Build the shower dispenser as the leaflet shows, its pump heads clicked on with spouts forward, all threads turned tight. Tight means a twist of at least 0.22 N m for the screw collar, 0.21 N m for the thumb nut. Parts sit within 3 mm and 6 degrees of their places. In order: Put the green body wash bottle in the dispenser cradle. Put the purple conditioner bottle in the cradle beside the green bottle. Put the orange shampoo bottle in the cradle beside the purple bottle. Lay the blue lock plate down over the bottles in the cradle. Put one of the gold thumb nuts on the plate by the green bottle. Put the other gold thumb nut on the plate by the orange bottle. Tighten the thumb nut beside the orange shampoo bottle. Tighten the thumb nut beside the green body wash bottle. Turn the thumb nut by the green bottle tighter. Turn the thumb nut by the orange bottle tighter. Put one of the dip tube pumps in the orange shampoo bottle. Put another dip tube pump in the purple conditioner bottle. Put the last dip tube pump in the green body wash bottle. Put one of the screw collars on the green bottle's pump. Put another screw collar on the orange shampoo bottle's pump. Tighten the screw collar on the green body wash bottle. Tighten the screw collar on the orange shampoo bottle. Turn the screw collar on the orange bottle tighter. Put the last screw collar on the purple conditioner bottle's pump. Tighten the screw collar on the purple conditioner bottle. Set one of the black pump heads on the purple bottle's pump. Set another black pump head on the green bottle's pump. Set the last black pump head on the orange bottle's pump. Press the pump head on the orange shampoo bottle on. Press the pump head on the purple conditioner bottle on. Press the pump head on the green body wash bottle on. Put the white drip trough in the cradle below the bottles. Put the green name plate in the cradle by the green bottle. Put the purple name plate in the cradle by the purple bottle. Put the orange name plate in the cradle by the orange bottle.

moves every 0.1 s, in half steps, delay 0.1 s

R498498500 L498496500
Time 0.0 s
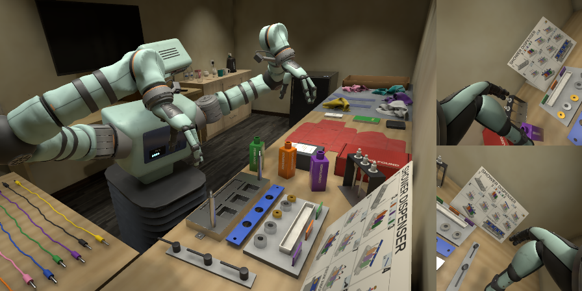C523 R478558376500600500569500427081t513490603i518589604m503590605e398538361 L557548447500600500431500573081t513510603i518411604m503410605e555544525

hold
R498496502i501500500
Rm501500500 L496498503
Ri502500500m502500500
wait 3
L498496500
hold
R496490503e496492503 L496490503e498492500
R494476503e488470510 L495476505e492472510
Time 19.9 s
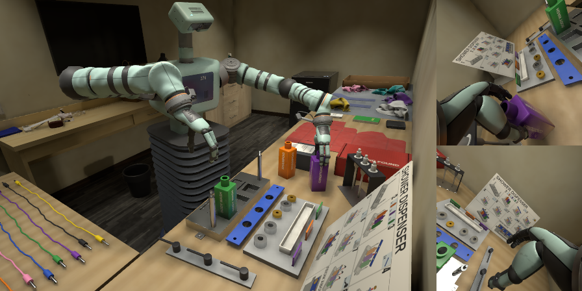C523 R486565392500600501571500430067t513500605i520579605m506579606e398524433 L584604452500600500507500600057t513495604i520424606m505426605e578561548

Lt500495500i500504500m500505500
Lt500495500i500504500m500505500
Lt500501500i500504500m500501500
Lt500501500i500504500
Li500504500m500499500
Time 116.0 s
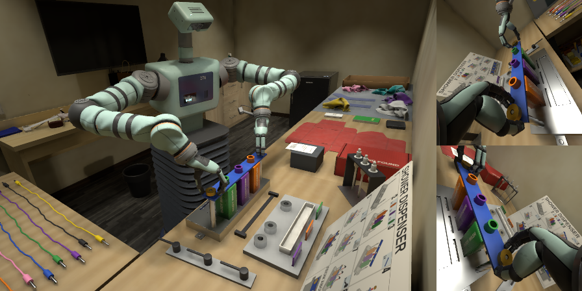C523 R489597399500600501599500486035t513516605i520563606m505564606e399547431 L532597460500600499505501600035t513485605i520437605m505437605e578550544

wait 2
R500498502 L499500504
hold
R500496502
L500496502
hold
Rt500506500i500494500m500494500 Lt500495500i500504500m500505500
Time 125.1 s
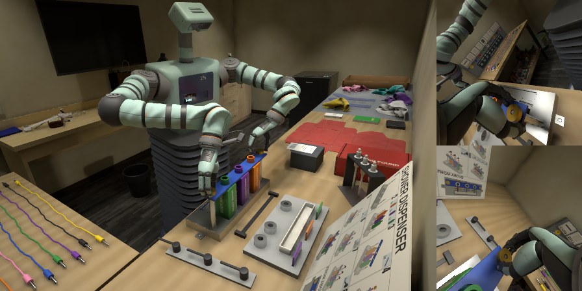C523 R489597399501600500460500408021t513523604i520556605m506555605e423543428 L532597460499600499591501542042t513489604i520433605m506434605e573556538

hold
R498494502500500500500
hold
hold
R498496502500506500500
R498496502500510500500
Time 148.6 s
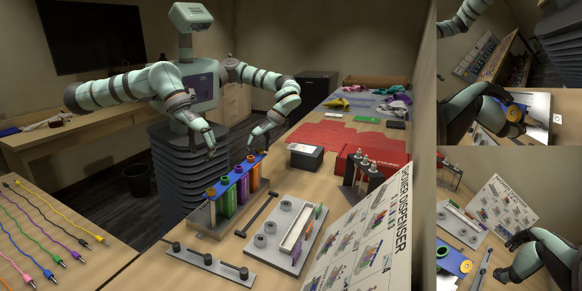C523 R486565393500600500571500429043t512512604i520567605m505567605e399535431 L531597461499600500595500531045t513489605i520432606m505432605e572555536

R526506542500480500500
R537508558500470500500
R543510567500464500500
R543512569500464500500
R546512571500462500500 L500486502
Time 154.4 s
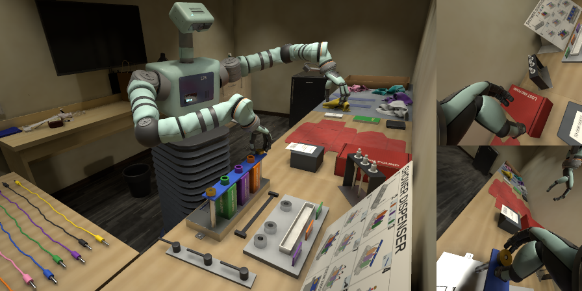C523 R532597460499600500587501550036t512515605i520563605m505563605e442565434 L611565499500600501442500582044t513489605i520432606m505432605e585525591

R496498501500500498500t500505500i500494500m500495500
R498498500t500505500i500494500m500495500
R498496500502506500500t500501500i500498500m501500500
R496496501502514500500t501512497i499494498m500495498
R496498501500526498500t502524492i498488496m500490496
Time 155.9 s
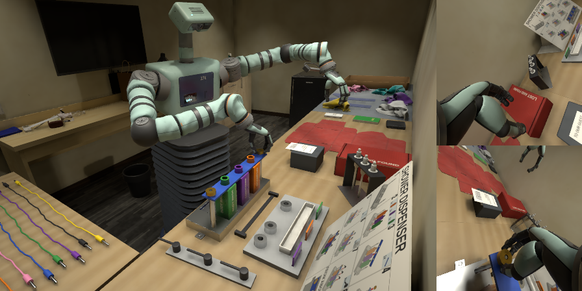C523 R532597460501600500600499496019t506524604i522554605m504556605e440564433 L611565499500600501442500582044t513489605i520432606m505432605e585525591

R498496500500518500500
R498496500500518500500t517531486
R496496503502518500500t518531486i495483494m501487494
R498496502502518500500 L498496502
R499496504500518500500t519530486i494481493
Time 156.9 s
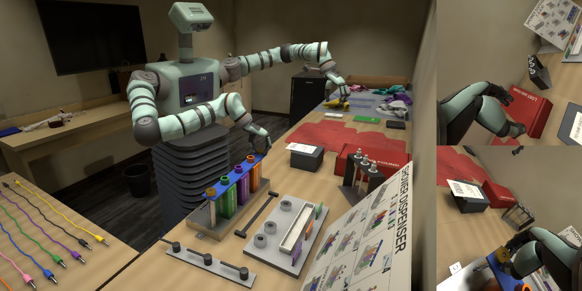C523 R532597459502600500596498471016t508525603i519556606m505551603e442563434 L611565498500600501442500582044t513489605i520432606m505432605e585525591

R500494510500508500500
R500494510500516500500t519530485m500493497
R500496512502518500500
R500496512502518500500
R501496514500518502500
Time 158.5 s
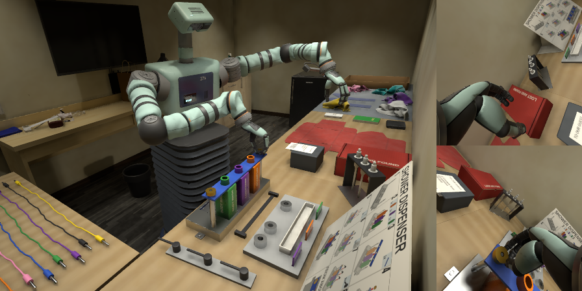C523 R531597458502600500584498446001t504536601i519555606m504543601e446562435 L611565498500600501442500582044t513489605i520432606m505432605e585525591

Rt510476503i501512499m501522503
Rt512478502i501511499m501513501
Rt505489500i500505500m500505500
Rt500498500i500501500m500501500
Ri500499500
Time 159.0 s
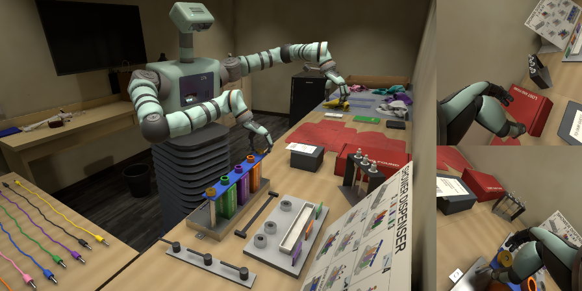C523 R532597461501600500585499447047t515509604i520568605m505567605e447562435 L611565499500600500442500582044t513489605i520432606m505432605e585525591

Rt498503500
Rt499502500i500499500
hold
hold
hold
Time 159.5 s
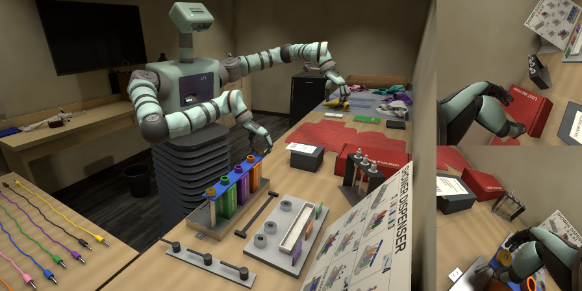C523 R532597460501600500585499447043t513512604i520567605m505567605e447562435 L611565499500600501442500582044t513489605i520432606m505432605e585525591

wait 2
R496494501
R496474501
R493452497
R481440475500502500500
R464440450500504500500
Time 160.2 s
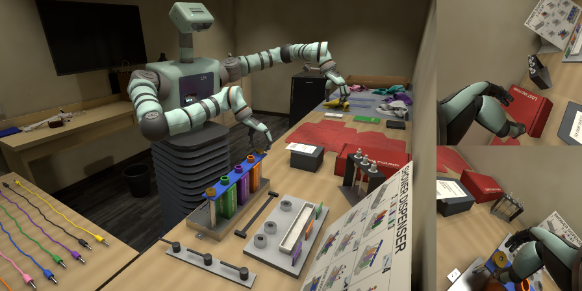C523 R532592460502600500585499447043t513512604i520567605m505567605e447559434 L611565499500600501442500582044t513489605i520432606m505432605e585525591

R450450430500506500500
R442464417500508500500e427484481
R439470414500508500500e424488486
R439472414500508500500e425484490
R439470416500508500500e430484495
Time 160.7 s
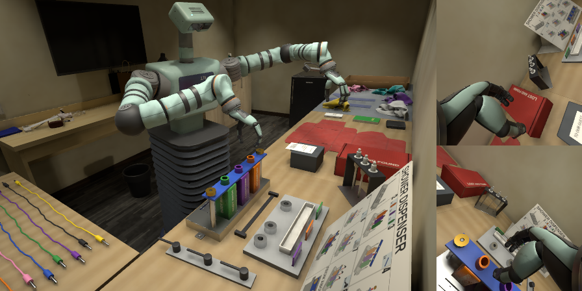C523 R517579438502600500581499441043t513512604i520567605m505567605e425551428 L611565499500600501442500582044t513489605i520432606m505432605e585525591

R439470416500508502500
R439472416500508502500
R441472415500508500500
R441472415498510500500
R441472415498510500500
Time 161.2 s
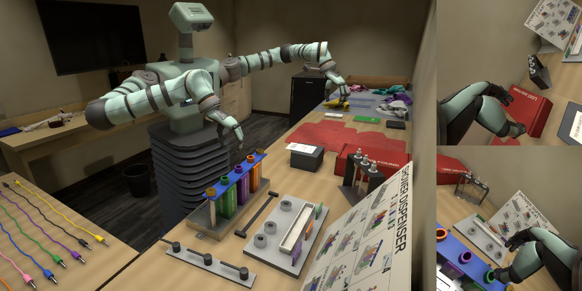C523 R502573417502600501577499436043t513512604i520567605m505567605e411546429 L611565499500600501442500582044t513489605i520432606m505432605e585525591

R442472417500508500500
R444472421500508500500
R454478437498506500500
R468484459498504500500
R484490479
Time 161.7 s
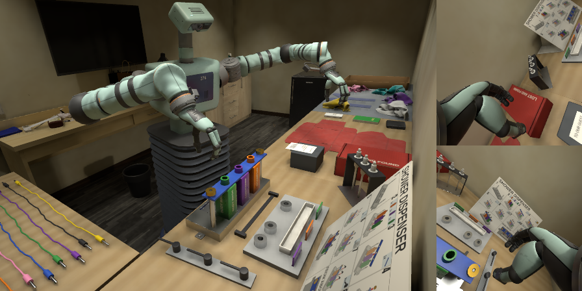C523 R487566395502600501572499431043t513512604i520567605m505567605e401542431 L611565499500600501442500582044t513489605i520432606m505432605e585525591

hold
hold
hold
hold
R498496502
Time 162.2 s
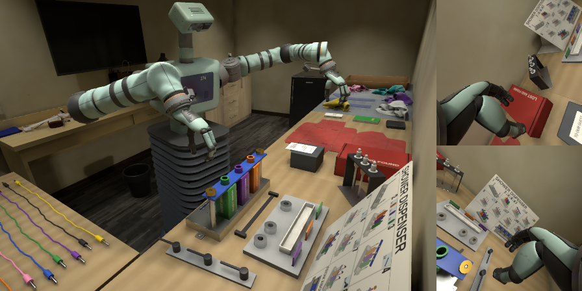C523 R485565392502600500571499430043t513512604i520567605m505567605e400541431 L611565499500600501442500582044t513489605i520432606m505432605e585525591

R499496504
hold
hold
hold
B502497500
B508488500
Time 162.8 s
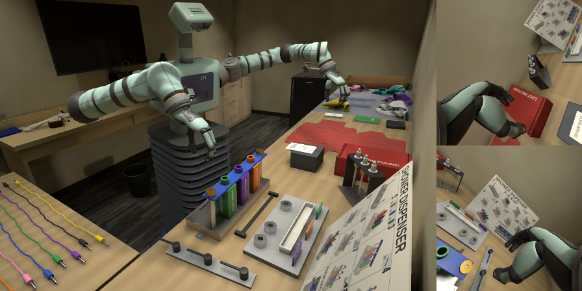C523 R486565392502600500571499430043t513512604i520567605m505567605e400541431 L611565499500600501442500582044t513489605i520432606m505432605e585525591

B515476499
B522464499
B527456499
R494504489 B529453498
B529453498
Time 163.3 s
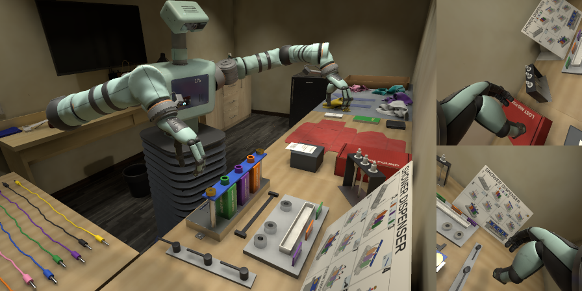C523 R479565372502600501571499429043t513512604i520567605m505567605e395542414 L604565478500600501443500582044t513489605i520432606m505432605e580525573

B527457499
B522465499
B515475499
B507488500
hold
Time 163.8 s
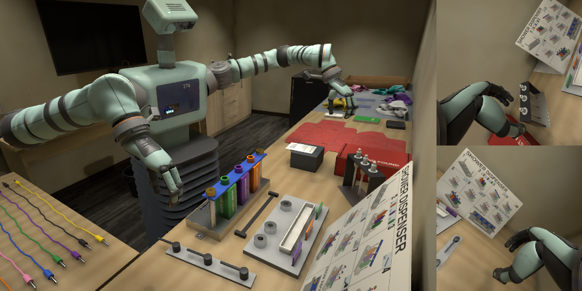C523 R471566349502600501571499429043t513512604i520567605m505567605e386541391 L597565455500600501443499582044t513489605i520432606m505432605e572525550

hold
hold
hold
hold
hold
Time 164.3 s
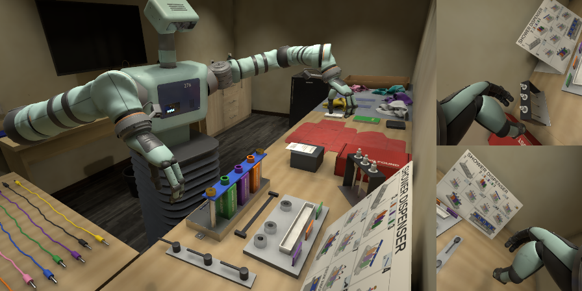C523 R472565351501600500571499429043t513512604i520567605m505567605e386541390 L598565457500600500443500582044t513489605i520432606m505432605e572525549

hold
hold
hold
L511504496500502500500t500499500i500501500m500501500
L525514483500506500500t500497500
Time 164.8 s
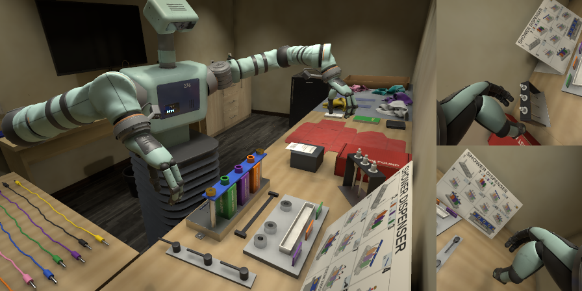C523 R471565351502600500571499429043t513512604i520567605m505567605e386541390 L598565456500600501443500582044t513489605i520432606m505432605e572525549

L540524472500508500500t501487498i499507499m500506499
L551532466498510500500t500498500i500501500m500501500
L553538468498512500500t501487498i500508499m500507499
L548542473498510498500t499504500i501499500m500500501
L529544482500506498500i500499500
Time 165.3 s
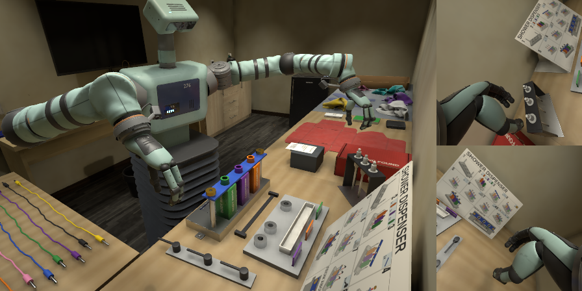C523 R471565351502600500571499429043t513512604i520567605m505567605e386541390 L610574448499600500451499587029t513479604i520438605m505437605e574532539

L511544494500502498500t499507501
L502538500m500499500
L498530502
L498516502
hold
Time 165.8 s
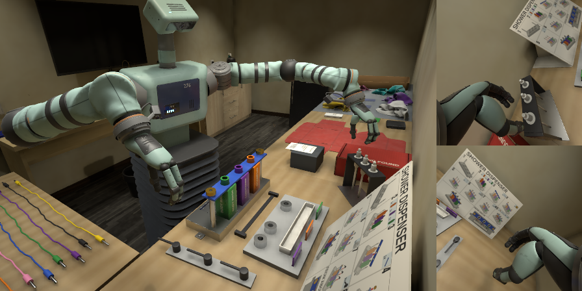C523 R471565351502600500571499429043t513512604i520567605m505567605e386541390 L613585446500600500452500588038t512486605i520436605m505436605e575538535

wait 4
L500496502
hold
L498498502
L498498502
hold
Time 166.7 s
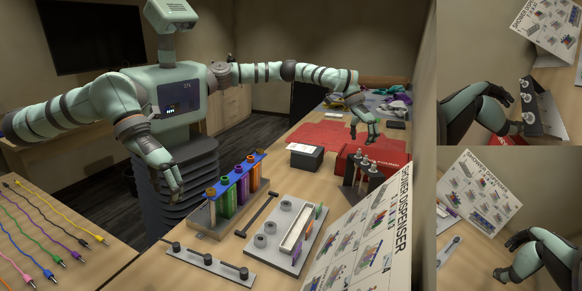C523 R471565351502600500571499429043t513512604i520567605m505567605e386541390 L613585446500600500452500588038t512486605i520436605m505436605e575538535

L498500502t500496500i500502500m500503500
L496518501t500494500i500505500m500505500
L496538499m500505500
L498544498t500495500i500505500m500505500
L498540500500502500500t500495500i500504500m500505500
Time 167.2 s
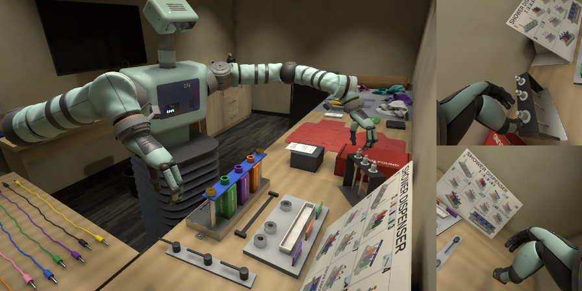C523 R471565351502600500571499429043t513512604i520567605m505567605e386541390 L613591446500600500452500588028t512481605i520440605m505440605e575541535

L498528502t500495500i500505500m500505500
L496518503t500495500i500505500m500506500
Lt500495500i500505500m500506500
Lt500495500i500505500m500506500
Lt500495500i500505500m500506500
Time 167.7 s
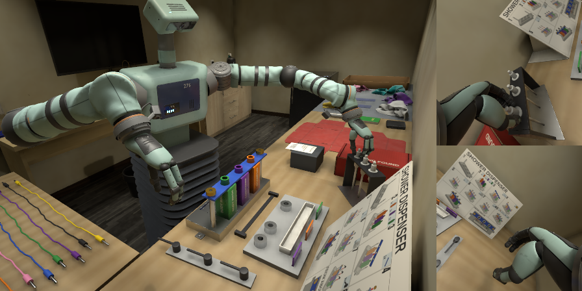C523 R471565351502600500571499429043t513512604i520567605m505567605e386541390 L613597445500600500453500588012t513473605i520448605m505449606e574544534

Lt500495500i500505500m500506500
Lt500500499i500505500m500501499
L498498502t500496498i500501499m500503498
Lt501489497i499503499m500506497
L498494502t502483495i499505498m500508497
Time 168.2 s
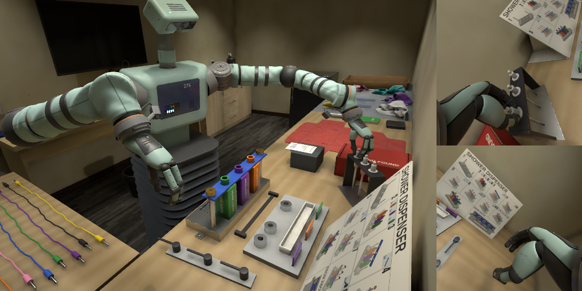C523 R471565351502600500571499429043t513512604i520567605m505567605e386541390 L613597445500600500453500588008t513472604i520451605m505451606e574544534

L498478502t501487496i499505498
L498460500
L498440500
L498426502
L496410503e499458496
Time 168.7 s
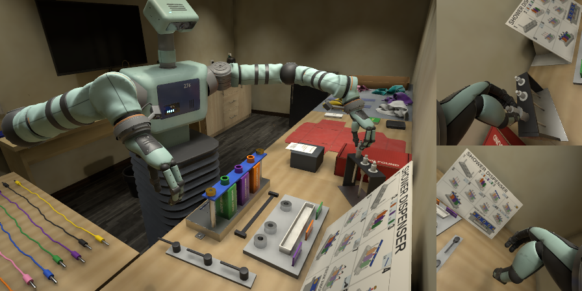C523 R471565351502600500571499429043t513512604i520567605m505567605e386541390 L613588445500600500453500588006t513470604i520451605m506452606e575541534

L496400503e499456492
L498396502e497458486
L494398501e495460487
L476408500500506500500e495464493
L452424503500512500500t501487496i499506498m499508496e496472503
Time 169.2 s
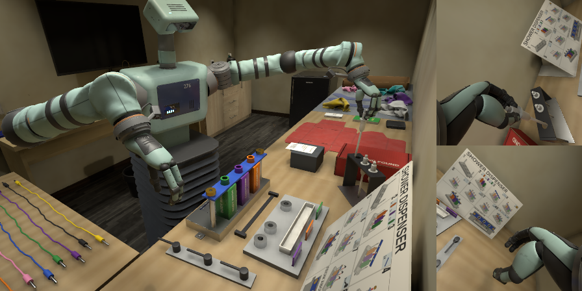C523 R471565351501600500571499429043t513512604i520567605m505567605e386542390 L612561445500600500454500589006t513470604i520451605m506452606e574529534

L425452504500518500500e497478517
L405478502500524500500t501486495i498507498m499509496
L398486501500528502500t501484494i498508497
L396488501500528502500m499509495
L396490501500528502500
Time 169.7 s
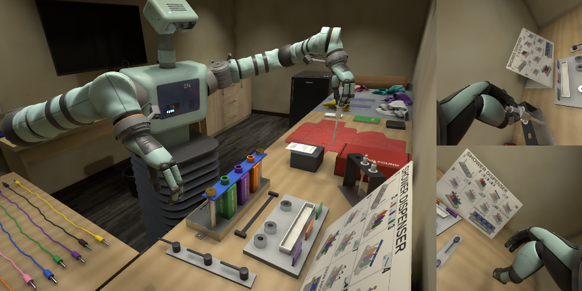C523 R471565351502600500571499429043t513512604i520567605m505567605e386541390 L589552446501600500473500596006t513470604i520451605m506452606e573523539

L396488501500528502500
L394488501498528502500
L394488501498528502500
L396488501500528502500
L394488501500528502500
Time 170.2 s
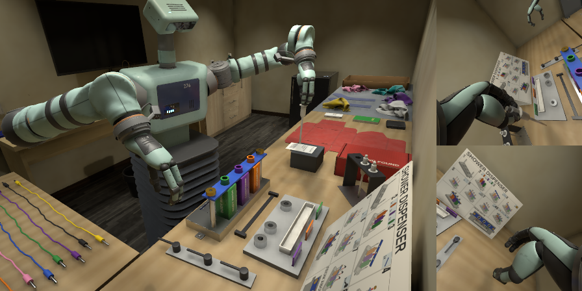C523 R471565351502600500571499429043t513512604i520567605m505567605e386541390 L561549446501600499499501600005t513470604i520451605m505452605e572521541

L394488501500528502500
L396490501500528502500
L396488501500528502500
L399492503500528502500
L415508502500522502500
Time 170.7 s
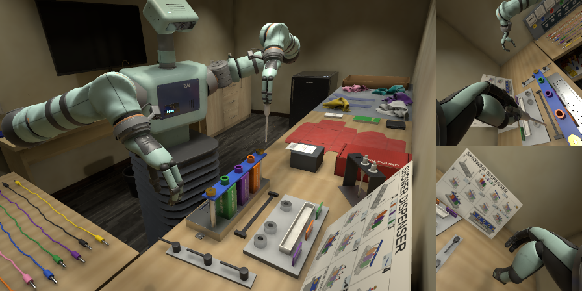C523 R471565351502600500571499429043t513512604i520567605m505567605e386541390 L533546446500600500525500597005t513470604i520451605m505452605e572519533

L437526502500516502500
L466534502498510502500
L491534504t500486495i498507498m500507497
L501520504t500489496i499505498m500506498
L501506504
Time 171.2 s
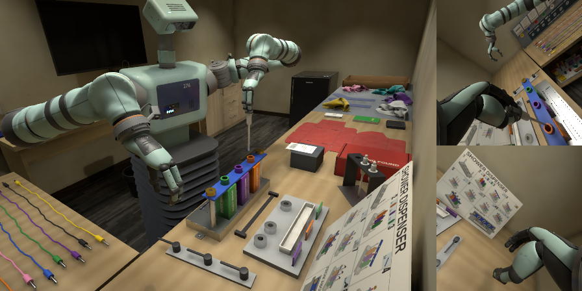C523 R471565351502600500571499429043t513512604i520567605m505567605e386541390 L521554446500600500535500594006t513470604i520451605m505452606e572522527

Li499506498
hold
L500498502
L503506504495500497500
L505516505491500494500
L503524507493500495500
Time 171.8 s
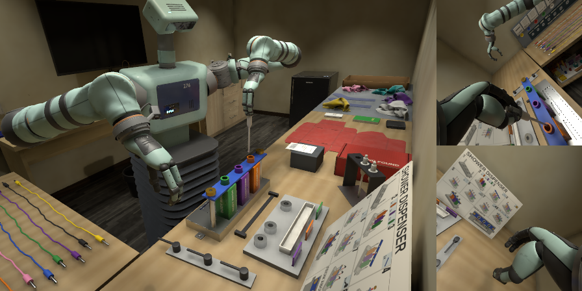C523 R471565351502600500571499429043t513512604i520567605m505567605e386541390 L521555446500600498535502594006t513470604i520451605m505452606e572523528

L501530506
L498542502
L498550500
L498556502
L499560504
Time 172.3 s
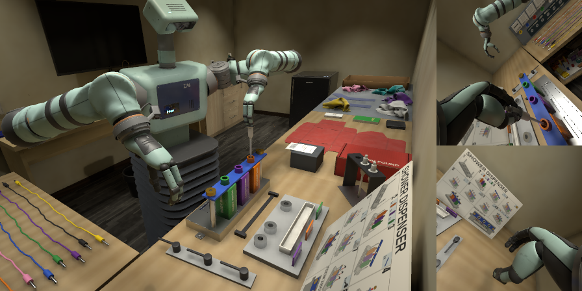C523 R471565351502600500571499429043t513512604i520567605m505567605e386541390 L522566446502600495535504594006t513470604i520451605m505452606e573529529

L499558504
L498552502
L500538502
L500526502
L498524502
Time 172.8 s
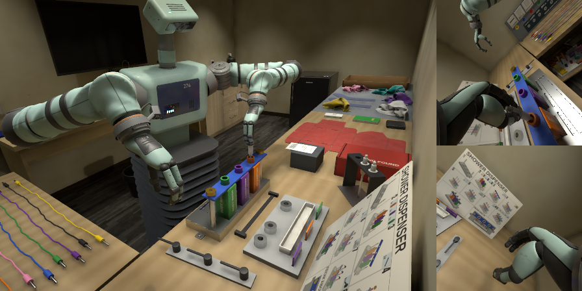C523 R471565351502600500571499429043t513512604i520567605m505567605e386541390 L522581446502600495535504594006t513470604i520451605m505452606e574539529

L498526502
L501526504
L501526504
L498524502
L498518502
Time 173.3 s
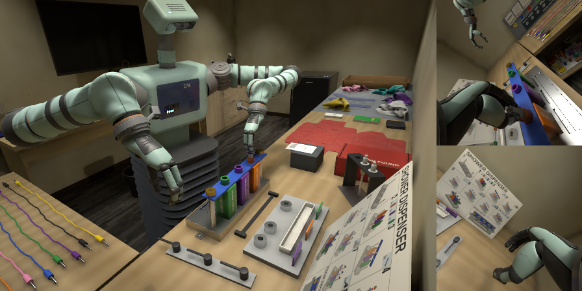C523 R471565351502600500571499429043t513512604i520567605m505567605e386541390 L522589446502600495535504594006t513470604i520451605m505452606e574544529

L498508502
hold
hold
Lt499492498i499505499m500505498
Lt500497499i500502499m500502499
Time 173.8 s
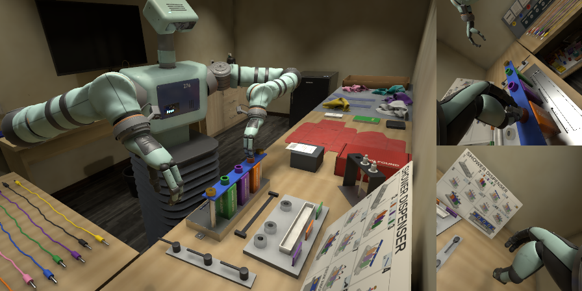C523 R471565351502600500571499429043t513512604i520567605m505567605e386541390 L522592446502600495535504594006t513470604i520451605m505452606e574546529

Lt500501500i500499500m500499500
Lt500501500i500498500
Lt500501500i500498500m500498500
Lt500502500i500497500m500497500
Lt500506500i500494500m500492500
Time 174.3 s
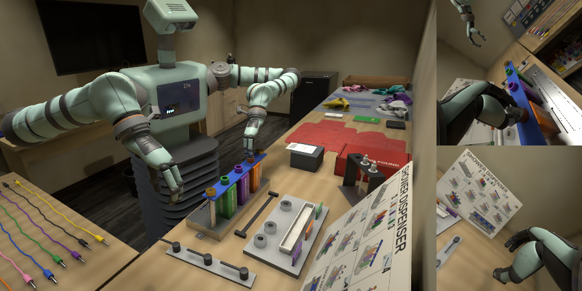C523 R471565351502600500571499429043t513512604i520567605m505567605e386541390 L522592446502600495535504594010t513472605i521449605m505451606e574546529

Lt500510500i500489500m500488499
Lt500512500i500488500m500487499
Li499492500
Lm500496500
hold
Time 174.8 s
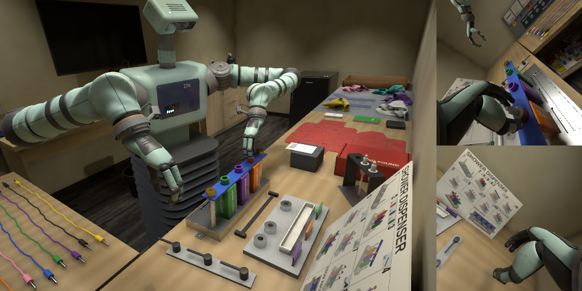C523 R471565351502600500571499429043t513512604i520567605m505567605e386541390 L522592446502600495535504594035t513484605i520436605m506436605e574546529

hold
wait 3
L500494502
L500476502
L502454502500498500500
L520440500500492500500
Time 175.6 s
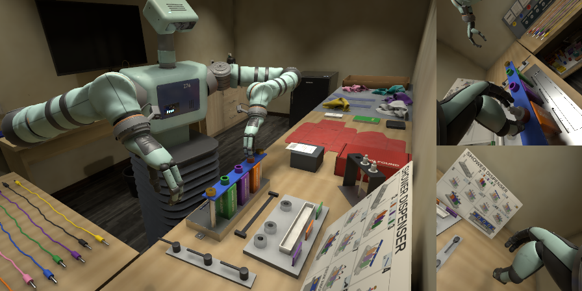C523 R471565351502600500571499429043t513512604i520567605m505567605e386541390 L522590446502600495535504594038t513486605i520435605m506435605e574545529

L546438495500484500500
L574456492500474500500
L594480491500466502500
L602492489500464502500
L604492489500464500500
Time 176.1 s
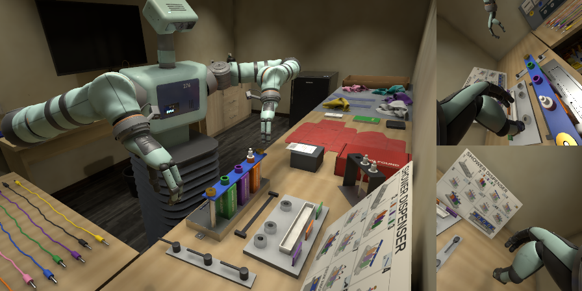C523 R471565351502600500571499429043t513512604i520567605m505567605e386541390 L538578444502600496517503599038t513486605i520435605m506435605e574536535

L603492487502464500500
L601492487502462500500
L602494489500462500500
L602494489500464500500
L601492487500464500500
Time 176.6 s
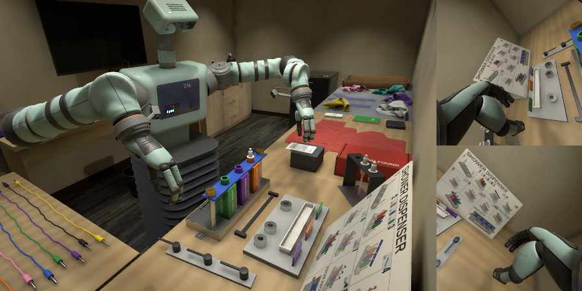C523 R471565351502600500571499429043t513512604i520567605m505567605e386541390 L566577440502600498481502598038t513486605i520435605m506435605e574535537

L601492487500462500500e499494472
L601492487500462500500
L601492487500464498500
L602494489502464498500
L595498488502464500500
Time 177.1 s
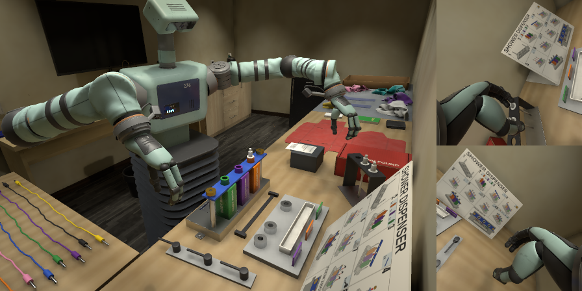C523 R471565351502600500571499429043t513512604i520567605m505567605e386541390 L595575436500600499449501586038t513486605i520435605m506435605e574534531

L572516491500472500500
L546538495500482498500
L522544498
L504538501
L498522502
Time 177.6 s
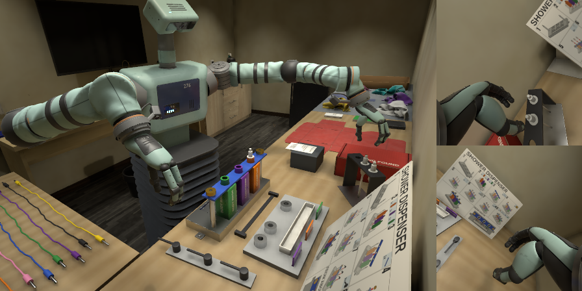C523 R471565351502600500571499429043t513512604i520567605m505567605e386541390 L613582434500600500431500573038t513486605i520435605m506435605e573538522

hold
hold
hold
L496518501t500493500i500505500m500505500
L496540499
